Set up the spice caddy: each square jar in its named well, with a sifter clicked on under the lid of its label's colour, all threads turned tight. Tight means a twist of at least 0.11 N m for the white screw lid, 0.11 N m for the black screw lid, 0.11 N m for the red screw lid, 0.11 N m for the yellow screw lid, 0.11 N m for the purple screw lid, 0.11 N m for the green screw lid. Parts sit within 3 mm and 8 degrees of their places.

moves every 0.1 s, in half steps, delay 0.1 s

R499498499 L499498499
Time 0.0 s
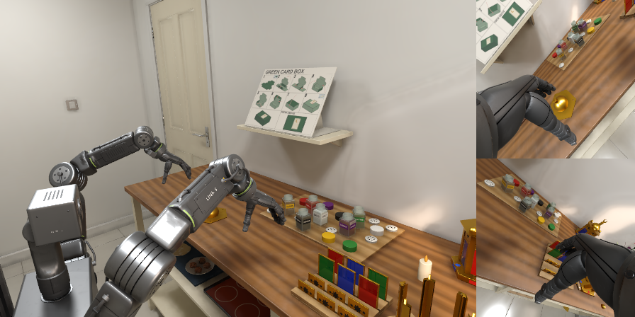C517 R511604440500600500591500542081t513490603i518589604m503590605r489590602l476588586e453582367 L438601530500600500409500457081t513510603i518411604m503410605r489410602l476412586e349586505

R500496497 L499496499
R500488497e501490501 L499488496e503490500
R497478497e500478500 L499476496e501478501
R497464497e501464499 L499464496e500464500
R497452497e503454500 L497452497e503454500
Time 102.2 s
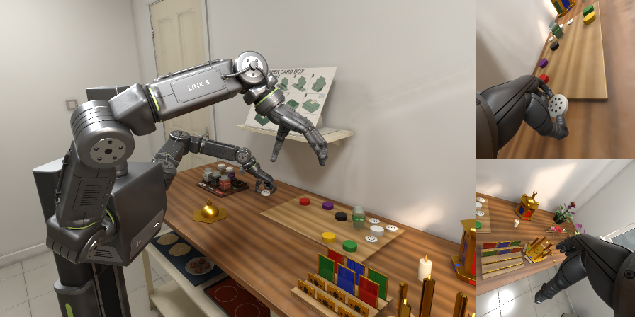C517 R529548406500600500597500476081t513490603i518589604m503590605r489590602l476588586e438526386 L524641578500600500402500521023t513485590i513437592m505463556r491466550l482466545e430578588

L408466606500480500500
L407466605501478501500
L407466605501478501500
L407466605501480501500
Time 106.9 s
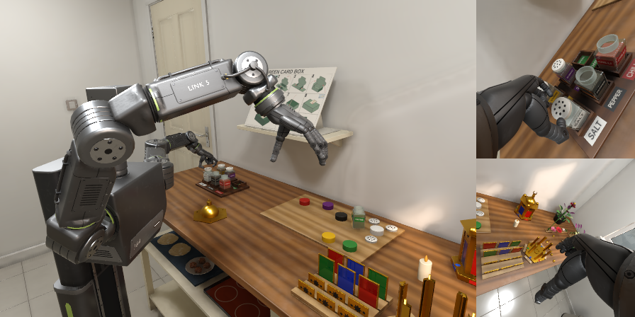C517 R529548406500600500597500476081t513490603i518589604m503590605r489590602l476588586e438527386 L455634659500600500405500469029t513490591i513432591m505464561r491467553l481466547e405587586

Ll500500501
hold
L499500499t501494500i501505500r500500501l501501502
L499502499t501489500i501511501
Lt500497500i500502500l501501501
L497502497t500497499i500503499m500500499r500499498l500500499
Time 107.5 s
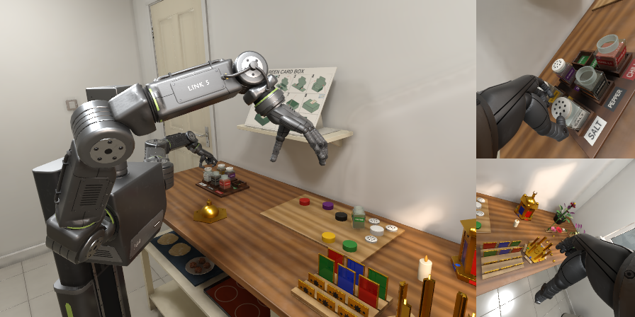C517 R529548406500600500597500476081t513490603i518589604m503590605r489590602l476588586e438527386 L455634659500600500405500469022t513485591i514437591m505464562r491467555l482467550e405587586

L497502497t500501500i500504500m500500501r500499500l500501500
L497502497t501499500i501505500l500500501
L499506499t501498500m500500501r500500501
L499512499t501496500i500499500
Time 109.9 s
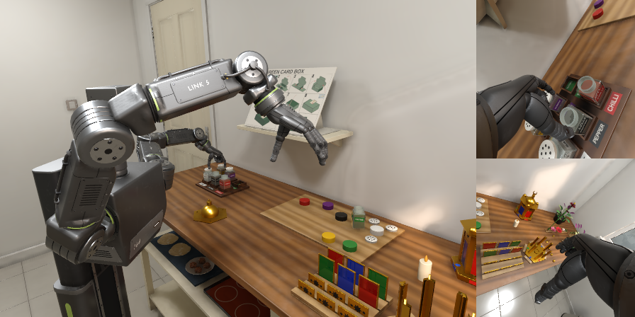C517 R529548406500600500597500476081t513490603i518589604m503590605r489590602l476588586e438527386 L470627640499600501402499479048t513502603i513420604m505464562r492466555l482468550e398578582

L585498389499520499500e511482500
L585498389499520499500e520482503
L585498392499520499500
L585500392499518499500
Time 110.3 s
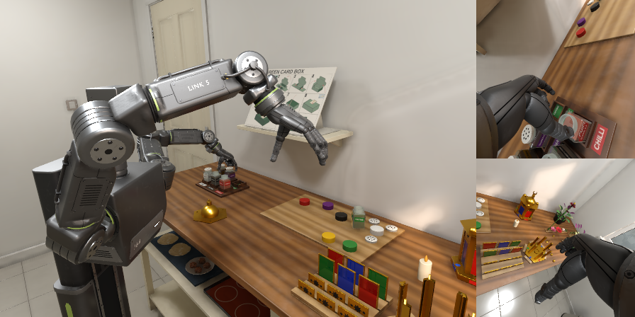C517 R529548406500600500597500476081t513490603i518589604m503590605r489590602l476588586e438527386 L485627622499600501400499490048t513502603i513420604m505464562r492466555l482468550e400574582

L585500392499518499500
L584500391499518499500
L584498391499520499500
L584498393499520499500
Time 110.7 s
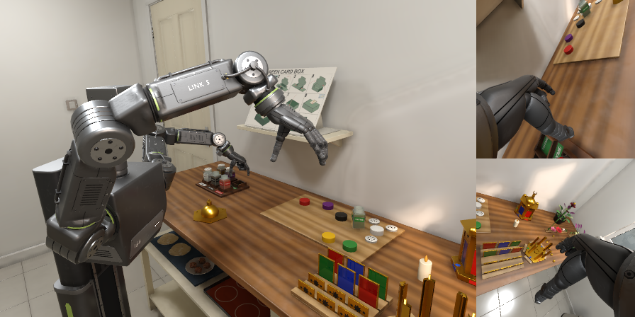C517 R529548406500600500597500476081t513490603i518589604m503590605r489590602l476588586e438527386 L500627605499600500400499501048t513502603i513420604m505464562r492466555l482468550e406570584

L581498396499518499500
L576498403499516499500
L562500417500514500500
L549498435500512500500
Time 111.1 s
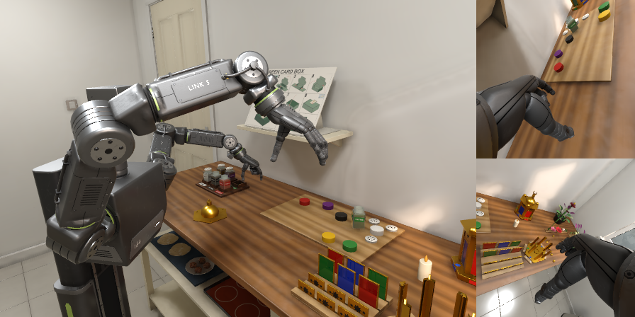C517 R529548406500600500597500476081t513490603i518589604m503590605r489590602l476588586e438526386 L514627588499600500401499511048t513502603i513420604m505464562r492466555l482468550e417570586

L532498456
L519498471500506497500
L509498483
L503498492
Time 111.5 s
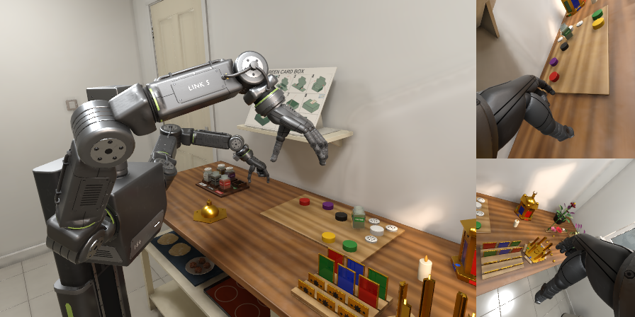C517 R529548406500600500597500476081t513490603i518589604m503590605r489590602l476588586e438526386 L520627581499600500401499516048t513502603i513420604m505464562r492466555l482468550e423572587

hold
hold
hold
B503498499
B512491495
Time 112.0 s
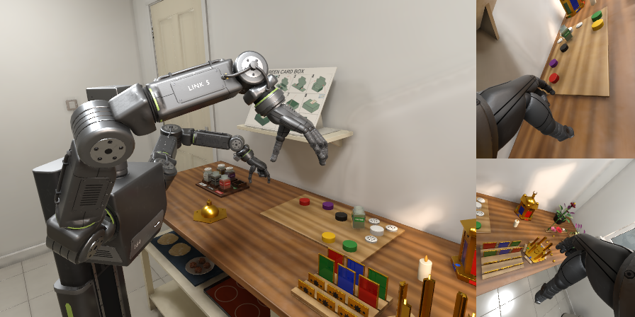C517 R529548406500600500597500476081t513490603i518589604m503590605r489590602l476588586e438526386 L520627580500600500401500516048t513502603i513420604m505464562r492466555l482468550e424572587

B525481490
B536472485
L506498486501500501500 B542467482
B543466482
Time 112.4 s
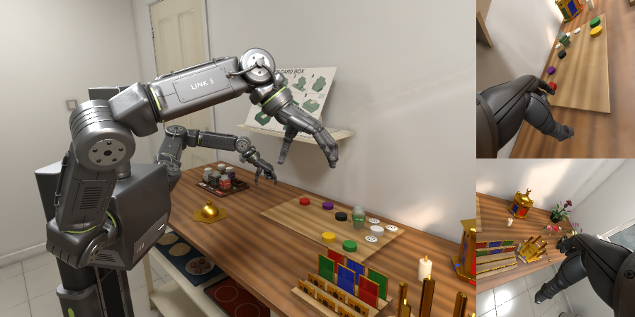C517 R533548394500600499597500474081t513490603i518589604m503590605r489590602l476588586e443527375 L529627569501600500402501519048t513502603i513420604m505464562r492466555l482468550e434572577

B540469483
B532476487
B521484491
L493498507
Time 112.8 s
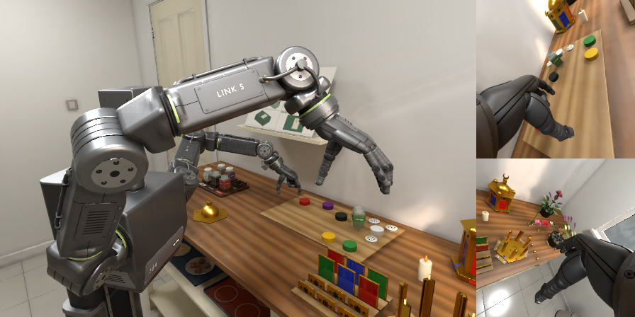C517 R545549368499600500595501469081t513490603i518589604m503590605r489590602l476588586e452526357 L549627544500600501403499524048t513502603i513420604m505464562r492466555l482468550e453572558

hold
hold
hold
hold
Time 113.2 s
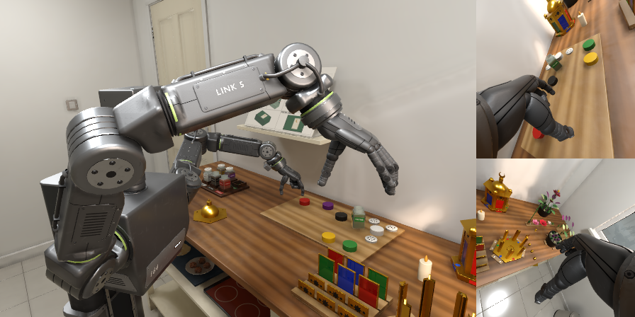C517 R544548367500600500595500469081t513490603i518589604m503590605r489590602l476588586e452526354 L550627542500600500403500524048t513502603i513420604m505464562r492466555l482468550e455572556

hold
hold
hold
hold
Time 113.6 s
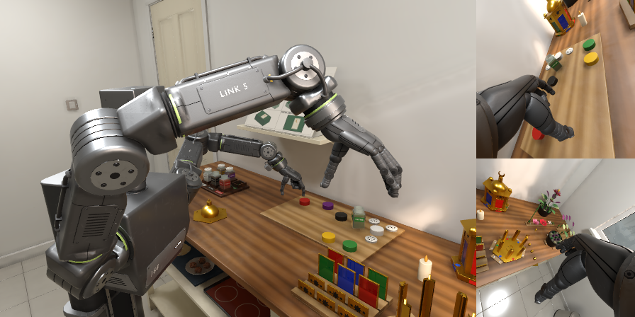C517 R545549366500600500595500468081t513490603i518589604m503590605r489590602l476588586e453527354 L551627541500600500403500524048t513502603i513420604m505464562r492466555l482468550e455572556

hold
hold
hold
hold
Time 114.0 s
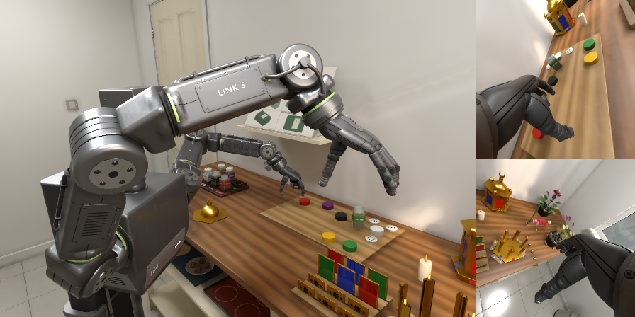C517 R545548367500600500595500468081t513490603i518589604m503590605r489590602l476588586e453526354 L550627542500600500403500524048t513502603i513420604m505464562r492466555l482468550e455572556

L506488495
L520478489500498500500
L547480472500494500500
L573488455500492500500
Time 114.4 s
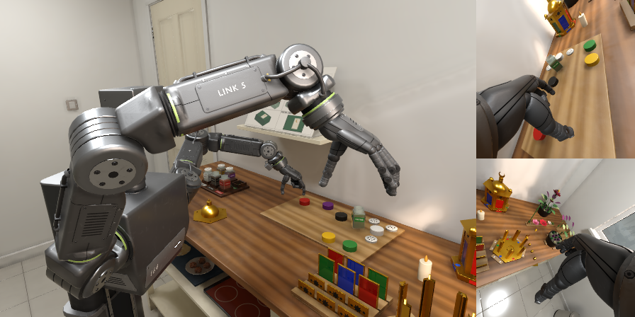C517 R545548367500600500595500468081t513490603i518589604m503590605r489590602l476588586e453526354 L552626541500600500403500524048t513502603i513420604m505464562r492466555l482468550e456572556

L595498438500490500500
L608502428501488499500
L614504423501486499500
L617502420500486497500
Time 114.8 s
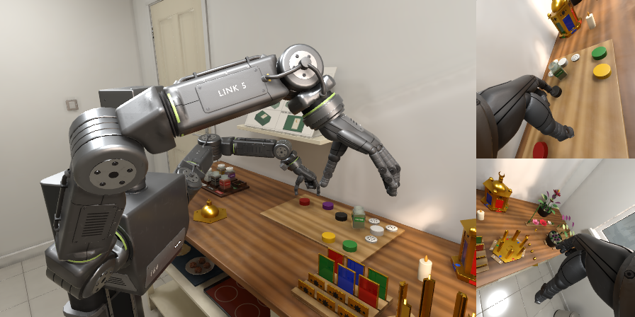C517 R545548367500600500595500468081t513490603i518589604m503590605r489590602l476588586e453526354 L566625533499600500402499519048t513502603i513420604m505464562r492466555l482468550e471580555

L621502427500484497500
L626502436500486497500
L629502453500486497500e632562398
L625504467501488499500
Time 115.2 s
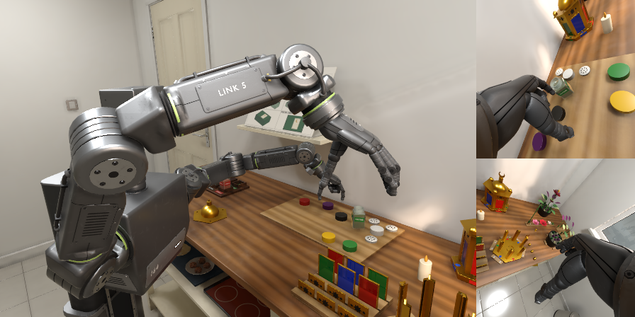C517 R545548367500600500595500468081t513490603i518589604m503590605r489590602l476588586e453526354 L587626521499600499401500511048t513502603i512420604m505464562r492466555l482468550e494598545

L607502485501490499500
L584504495503492497500
L555506503503494497500
L532508502
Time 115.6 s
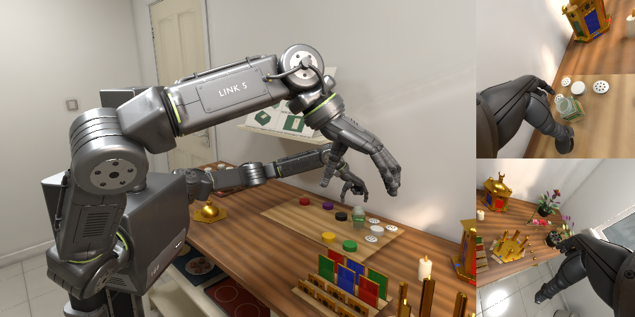C517 R545548367500600500595500468081t513490603i518589604m503590605r489590602l476588586e452526354 L606627518499600499400499505048t513502603i513420604m505464562r492466555l482468550e511602529

L514506503
hold
L500498500
hold
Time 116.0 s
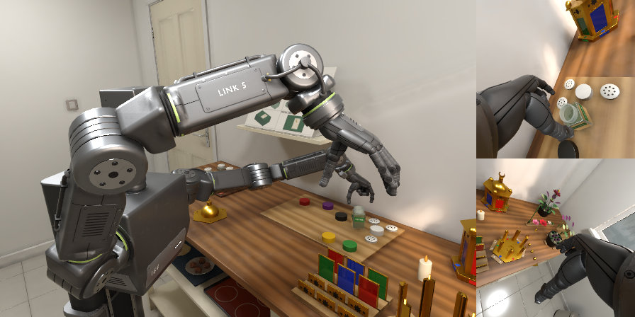C517 R545548367500600500595500468081t513490603i518589604m503590605r489590602l476588586e452526354 L610628518500600500400500504048t513502603i513420604m505464562r492466555l482468550e514601525

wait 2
Li500499500m500500501
Lt500502500i502497500m499499510
Lt500505501i505494501m499489529
Lt500507500i506495501m499463540
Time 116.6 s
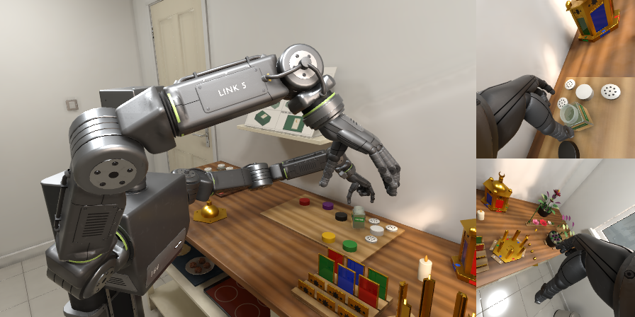C517 R545548367500600500595500468081t513490603i518589604m503590605r489590602l476588586e452526354 L610628518500600500400500504050t513503604i514417604m505464569r492466555l482468550e514601525

Lt500506500i505495500m501451531
Lm501465513
Lm501478501
hold
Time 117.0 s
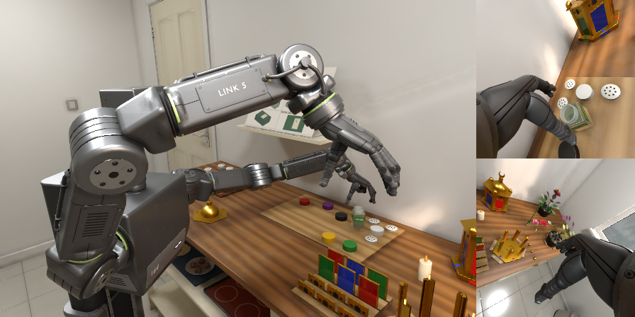C517 R545548367500600500595500468081t513490603i518589604m503590605r489590602l476588586e452526354 L610628518500600500400500504081t513510603i519413605m505418606r492466555l482468550e514601525

hold
L496520498t500495501i500505500m500508499
L496540498t500489501i500511500m500512500
L497548500t500485501i501510500m500512500
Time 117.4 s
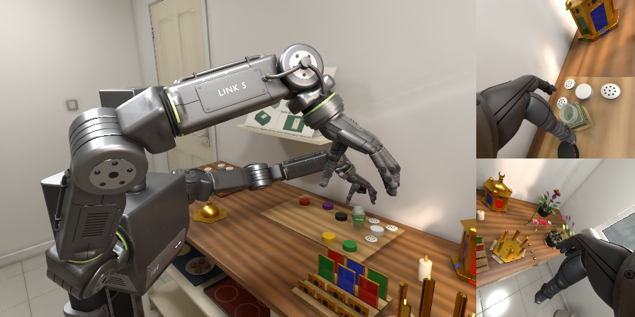C517 R545548367500600500595500468081t513490603i518589604m503590605r489590602l476588586e452526354 L610630518500600500400500504079t513508604i519416606m505416605r492466555l482468550e514601525

L497540500t500487500i501506499m500512500
Lt500489500i500507499m500512500
L496510498t499487500i500511500m500512500
Lt500487500i500511500m500512500
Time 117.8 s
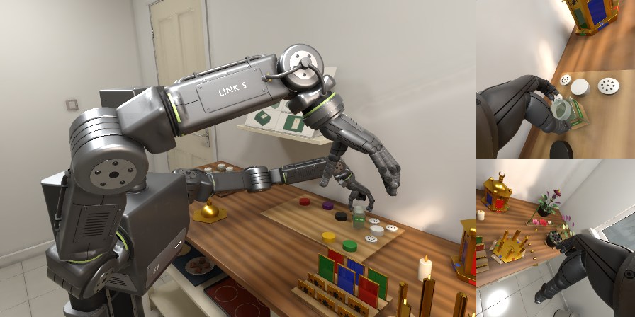C517 R545548367500600500595500468081t513490603i518589604m503590605r489590602l476588586e452526354 L610636519500600500400500504049t513491605i520428605m505431605r492466555l482468550e513604525

Lt500489500i500512500m500505500
Lt500501500i500506500m500499500
L499498499t500500499m500501500
L499496499t500494499i500501499m500504499
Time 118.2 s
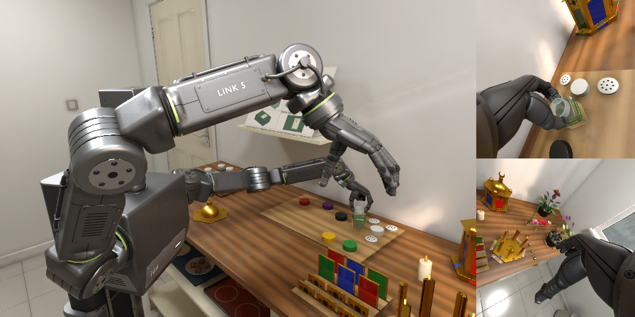C517 R545548367500600500595500468081t513490603i518589604m503590605r489590602l476588586e453526354 L610636518500600500400500504036t513486605i520440606m505436605r492466555l482468550e513605525

L496492498t501488498i499504499m500507499r500500498l501499498
L490482498500498500500t501484497i499506499m500508498
L479470498500496500500m500509497r500500497
L452468496500494500500t500485497i500507498m499511497l500500498
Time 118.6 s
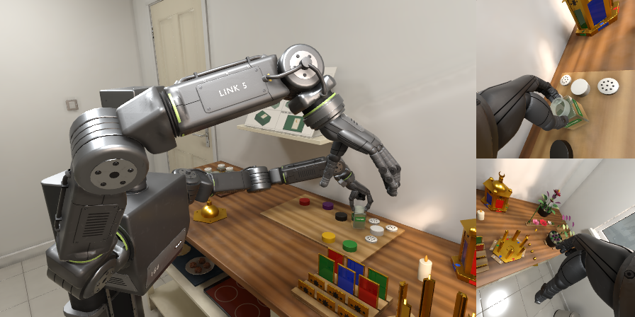C517 R545548367500600500595500468081t513490603i518589604m503590605r489590602l476588586e453526354 L610635518500600500400500503032t513483604i519440605m506437606r492466553l483467548e513604525

L422474496500490500500i500508498r500500498
L390484500500486500500r500500498l500500498
L368488503500482500500i499506499r500500498l500500498
L355492510500480500500
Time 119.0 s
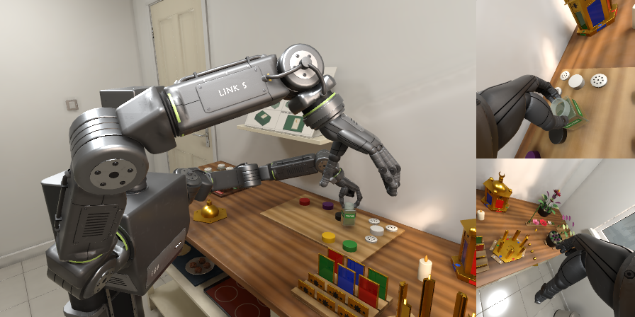C517 R545548367500600500595500468081t513490603i518589604m503590605r489590602l476588586e452526354 L597632518501600500400501497032t513484604i520441605m505438606r492466551l482467546e505604535

L351492517499480501500r500500498l500499498
L352492527499480501500
L356492540500482503500e375378555
L361494554500480503500r500499499l500499499
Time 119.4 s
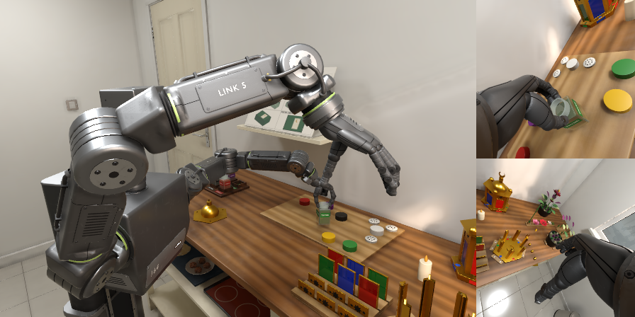C517 R545548367500600500595500468081t513490603i518589604m503590605r489590602l476588586e453526354 L574631522502600501401502485032t513484604i519441605m505438606r492467549l482466544e485592551

L368494567498480504500
L377494583497480503500
L386492594499480501500
L397492606499480501500t499485497r499499499
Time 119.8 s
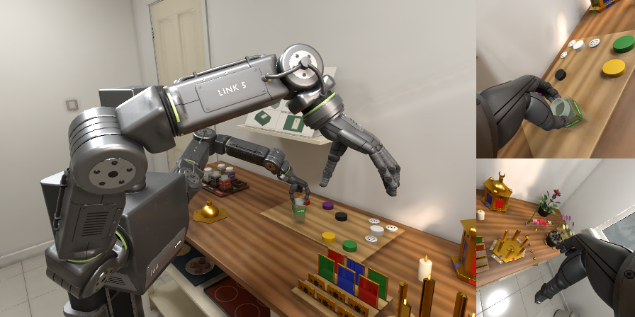C517 R545548367500600500595500468081t513490603i518589604m503590605r489590602l476588586e453526354 L553630533501600500403501475032t513484604i519441605m505438606r492466548l482465543e464572555

L406492613499478501500
L417492619499478501500
L426492625501478501500
L433492630501480501500
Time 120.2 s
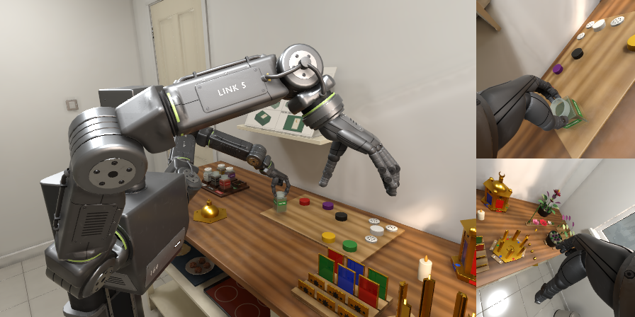C517 R545548367500600500595500468081t513490603i518589604m503590605r489590602l476588586e453526354 L538630551500600499407500463032t513484604i519441605m505438606r491465547l482465543e447561552

L438492633501480501500
L442492634500480500500
L447492636501480499500e474518502
L450492636503480500500
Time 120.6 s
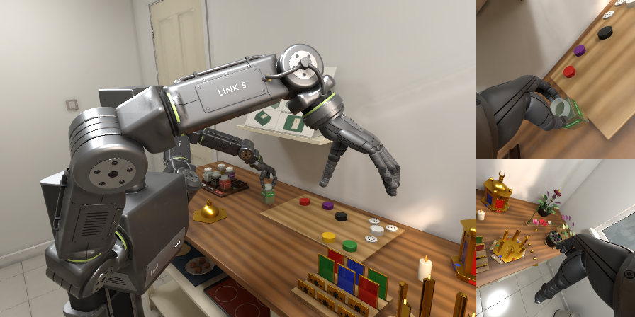C517 R545548367500600500595500468081t513490603i518589604m503590605r489590602l476588586e453526354 L528629573500600499412500453032t513484604i519441605m505438606r491465547l482465543e438559550

L452492636503480500500
L452492636501480501500
L451494637501480501500
L450494636500480500500
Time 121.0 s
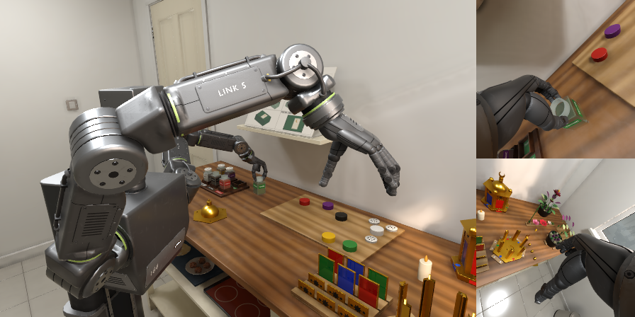C517 R545548367500600500595500468081t513490603i518589604m503590605r489590602l476588586e453526354 L520628596500600500418500443032t513484604i519441605m505438606r491465547l482465543e435564552

L447494633501480499500
L443492631503480500500
L438492630503480500500
L434492623501480501500
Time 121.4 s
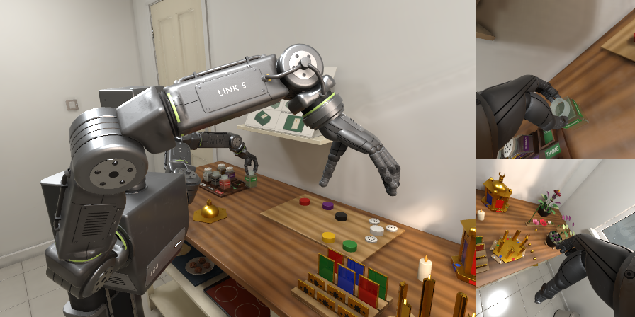C517 R545548367500600500595500468081t513490603i518589604m503590605r489590602l476588586e453527354 L511627619500600499425500434032t513484604i519441605m505438606r491465547l482465543e437571554

L432494614501480501500
L438500592501484501500
L449504571503486500500
L465510541t498485497m500511496r500499499
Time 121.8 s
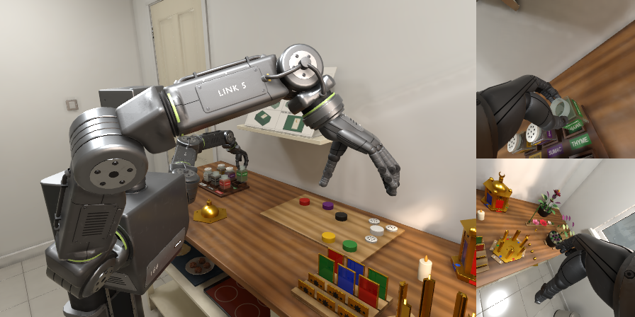C517 R545548367500600500595500468081t513490603i518589604m503590605r489590602l476588586e453527354 L500627637500600499432499427032t513484604i519441605m505438606r491465547l482465543e445579557

L480512522
L490510507
hold
hold
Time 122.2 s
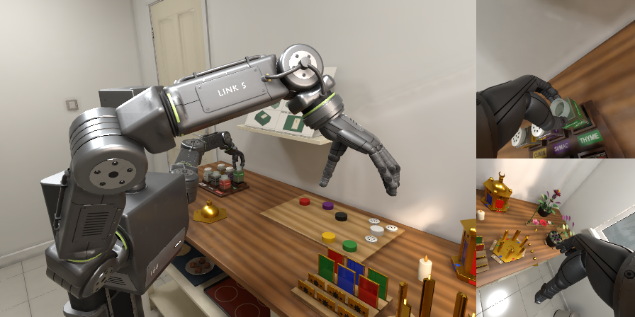C517 R545548367500600500595500468081t513490603i518589604m503590605r489590602l476588586e453527354 L497629642500600500434500425032t511484604i519442605m505438606r491464547l482465543e449583558

hold
Lt501485497i500505499
hold
L500498497
L500504497500504500500
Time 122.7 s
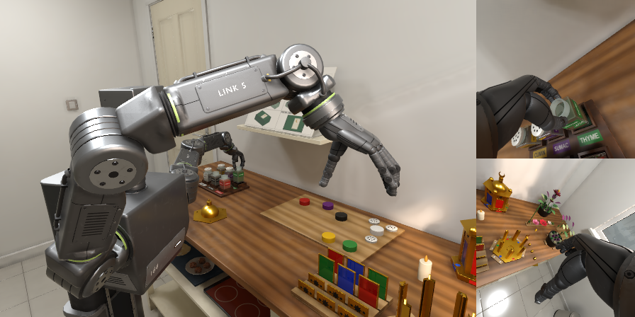C517 R545548367500600500595500468081t513490603i518589604m503590605r489590602l476588586e453527354 L497630642500600500434500425032t511484604i520442605m505438606r491464547l482465543e449583558

L502506496500506500500
L500508497
L500508497
L497508497
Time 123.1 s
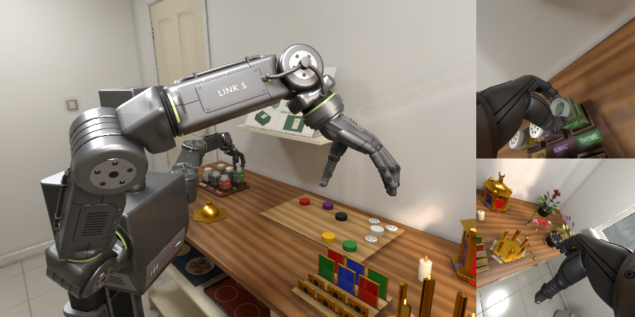C517 R545548367500600500595500468081t513490603i518589604m503590605r489590602l476588586e453527354 L497631642500600500432500426032t512484604i520442605m505438606r491464547l482465543e450584558

L497510497
L497510497
L497510497
L496510496
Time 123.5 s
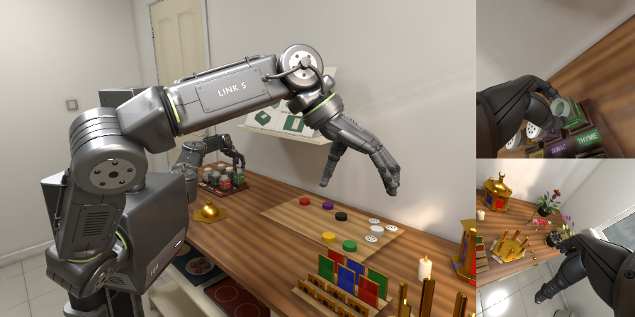C517 R545548367500600500595500468081t513490603i518589604m503590605r489590602l476588586e453527354 L497633642500600500432500427032t512484604i520442605m505438606r491464547l482465543e450586558

L494510497
L494510497
L496506496
Lt502484497
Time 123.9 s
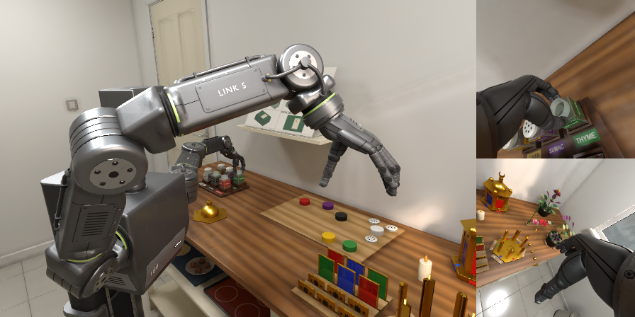C517 R545548367500600500595500468081t513490603i518589604m503590605r489590602l476588586e453527354 L497635642500600500432500427032t512484604i520442605m505438606r491464547l482465543e449587558

L497500497
hold
hold
hold
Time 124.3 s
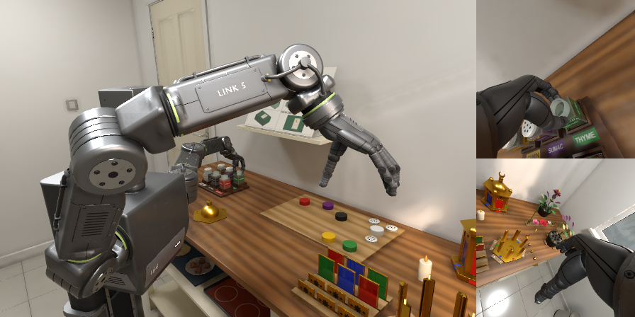C517 R545548367500600500595500468081t513490603i518589604m503590605r489590602l476588586e453527354 L497636641500600500432500427032t512484605i520442605m505438606r491464547l482465543e449587558

Lt501492499i500503500m500506499
L497498497t500499500i500501500m500501500
Lt500501500i500499500m500499500
L497496497t500501500i500498500m500498500
L500480497t500502500i500497500m500497500
L503462492500502500500t500503500i500497500m500496500
